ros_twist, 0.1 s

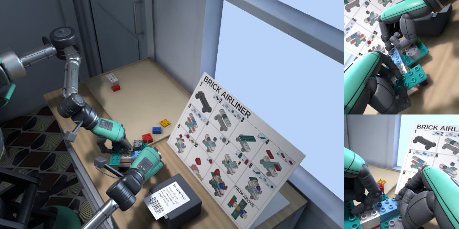R 574 31 916, -4 72 -69, 73 50 47, 0, tips 21 44 80, 17 49 125, 6 44 75, -10 40 66, -22 39 60. L 479 44 908, 4 -3 -100, -99 10 -4, 8, tips 18 -31 106, 18 -63 107, 7 -45 63, -10 -43 56, -22 -42 51. Base. Camera 622 -628 1717, 4 72 -69, 100 -6 0

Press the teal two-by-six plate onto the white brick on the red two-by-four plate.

right_twist: {linear: {x: 0.000, y: 0.000, z: 0.000}, angular: {x: 0.00, y: 0.00, z: 0.00}}
right_gripper: {position: 0.000}
right_thumb: {thumb_x: 0.000, thumb_y: 0.000, thumb_z: 0.000}
right_index: {index_x: 0.000, index_y: 0.000, index_z: 0.000}
right_middle: {middle_x: 0.000, middle_y: 0.000, middle_z: 0.000}
right_ring: {ring_x: 0.000, ring_y: 0.000, ring_z: 0.000}
right_little: {little_x: 0.000, little_y: 0.000, little_z: 0.000}
left_twist: {linear: {x: 0.000, y: 0.000, z: 0.000}, angular: {x: -0.03, y: 0.01, z: 0.02}}
left_gripper: {position: 0.000}
left_thumb: {thumb_x: 0.000, thumb_y: 0.000, thumb_z: 0.000}
left_index: {index_x: 0.000, index_y: 0.000, index_z: 0.000}
left_middle: {middle_x: 0.000, middle_y: 0.000, middle_z: 0.000}
left_ring: {ring_x: 0.000, ring_y: 0.000, ring_z: 0.000}
left_little: {little_x: 0.000, little_y: 0.000, little_z: 0.000}
cmd_vel: {linear: {x: 0.000, y: 0.000}, angular: {z: 0.00}}
